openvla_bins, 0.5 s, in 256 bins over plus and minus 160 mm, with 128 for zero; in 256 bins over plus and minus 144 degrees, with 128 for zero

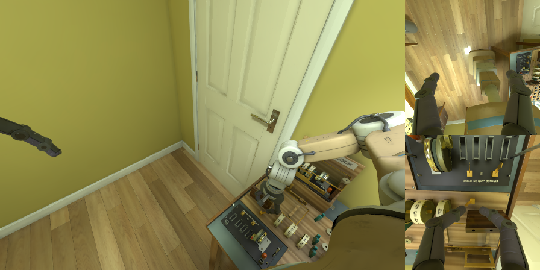R 259 300 688, 0 76 65, -60 -52 60, 24, tips 0 -21 146, 0 20 147. L -332 50 264, 0 76 64, 87 -32 38, 126, tips 0 75 146, 0 -74 147. Base. Head -30 40. Camera 739, 0 -76 -65

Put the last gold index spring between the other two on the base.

128 153 149 128 129 129 50 128 128 128 128 128 128 128 128 128 128 128 128 255 128 128 128 128 128 128 128 128 128 128 128
